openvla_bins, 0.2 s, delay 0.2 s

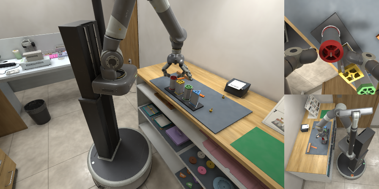R 227 -127 1012, 3 83 56, 98 8 -18, 47, tips 0 -36 158, 30 116 164, 0 34 161, -30 117 164. Base. Camera 605, -2 -82 -58

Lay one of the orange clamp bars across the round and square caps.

137 115 144 129 161 151 80 128 128 128 128 128 128 128 128 128 128 129 128 128 128 128
